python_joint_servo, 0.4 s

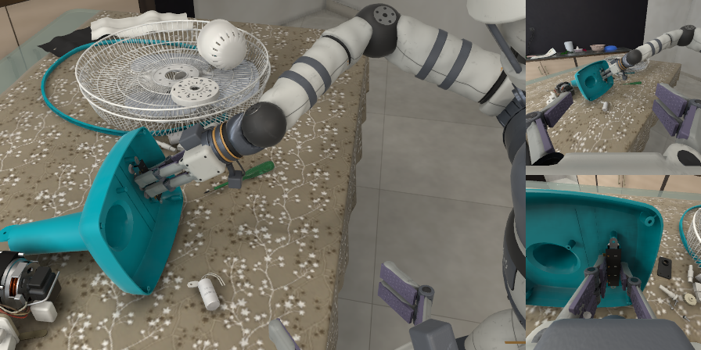R joints 136 13 62 82 52 51 -94, 669 -30 100, 84 8 -54, 11 -99 2, 20. L joints 140 118 90 136 -36 -43 136, 339 262 241, 65 -75 -14, -76 -65 -4, 120. Torso joints 355. Camera 340 570 658, 17 -75 -64, -98 -22 0
right.servo_j([2.376, 0.226, 1.090, 1.435, 0.908, 0.890, -1.640])
right.gripper.move(0.020)
left.servo_j([2.444, 2.056, 1.573, 2.371, -0.630, -0.742, 2.367])
left.gripper.move(0.120)
torso.move(0.355)

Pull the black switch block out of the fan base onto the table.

right.servo_j([2.417, 0.261, 1.093, 1.541, 0.898, 0.935, -1.595])
right.gripper.move(0.014)
